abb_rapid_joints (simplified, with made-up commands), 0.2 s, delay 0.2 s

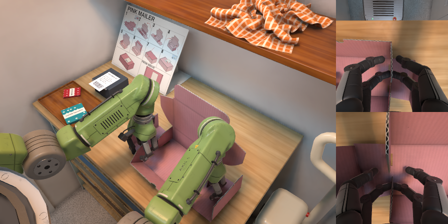R joints -8 -3 52 51 136 124 55, 525 -135 834, 0 0 -100, 1 100 0, 60, tips 18 -38 146, 18 38 146, -18 7 139, -18 -7 139. L joints -13 -2 42 69 113 158 34, 465 98 861, -14 0 -99, 2 100 0, 23, tips 18 16 146, 18 -23 140, -18 -8 139, -18 5 138. Torso joints 733. Base. Camera 147 -325 1580, 51 48 -71, 68 -73 0
T_ROB_R: MoveAbsJ [-8.2,-3.0,52.4,50.6,136.3,124.3,55.3], v10, fine, tool0;
T_ROB_R: g_MoveTo 59.6;
T_ROB_R: Set_thumb [18.4,-37.6,146.2];
T_ROB_R: Set_index [18.4,38.0,146.4];
T_ROB_R: Set_middle [-18.4,6.8,138.9];
T_ROB_R: Set_ring [-18.4,-7.4,139.1];
T_ROB_L: MoveAbsJ [-13.4,-2.1,42.1,68.8,112.9,158.3,34.3], v10, fine, tool0;
T_ROB_L: g_MoveTo 22.6;
T_ROB_L: Set_thumb [18.4,15.5,146.4];
T_ROB_L: Set_index [18.4,-23.0,140.1];
T_ROB_L: Set_middle [-18.4,-8.2,139.2];
T_ROB_L: Set_ring [-18.4,5.4,138.3];
Set_torso [732.6];
Set_base [0.0,0.0,0.0];

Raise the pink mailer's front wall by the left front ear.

T_ROB_R: MoveAbsJ [-8.1,-2.8,52.4,50.2,136.2,124.6,55.1], v10, fine, tool0;
T_ROB_R: g_MoveTo 59.3;
T_ROB_R: Set_thumb [18.4,-37.4,146.2];
T_ROB_R: Set_index [18.4,38.2,146.3];
T_ROB_R: Set_middle [-18.4,-1.2,135.2];
T_ROB_R: Set_ring [-18.4,0.9,135.3];
T_ROB_L: MoveAbsJ [-12.8,4.3,36.3,64.0,121.7,147.9,42.4], v150, fine, tool0;
T_ROB_L: g_MoveTo 22.7;
T_ROB_L: Set_thumb [18.3,15.6,146.6];
T_ROB_L: Set_index [18.4,-24.0,140.3];
T_ROB_L: Set_middle [-18.4,5.1,133.0];
T_ROB_L: Set_ring [-18.4,-5.7,132.7];
Set_torso [730.4];
